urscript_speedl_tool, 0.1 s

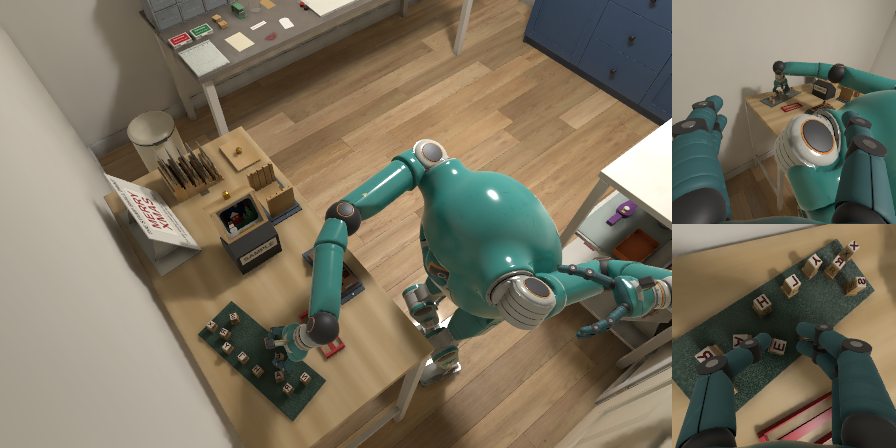R -198 1182 385, -58 82 4, -24 -22 95, 28, tips 0 -23 145, 12 22 146, -12 22 147. L 476 934 411, -100 9 -2, -2 2 100, 126, tips 0 75 145, 12 -74 147, -12 -74 147. Base. Camera 1245, -3 84 55, 100 3 0

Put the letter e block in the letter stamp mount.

speedl(in_tool([-0.018, -0.028, 0.037, -0.08, -0.02, -0.04]), a=5) # right
rq_move(200) # right
set_thumb([0.000, 0.000, 0.000]) # right
set_index([0.000, 0.000, 0.000]) # right
set_middle([0.000, -0.016, -0.011]) # right
speedl(in_tool([0.000, 0.000, 0.000, 0.00, 0.00, 0.00]), a=5) # left
rq_move(0) # left
set_thumb([0.000, 0.000, 0.000]) # left
set_index([0.000, 0.000, 0.000]) # left
set_middle([0.000, 0.000, 0.000]) # left
set_base([0.000, 0.000, 0.00])
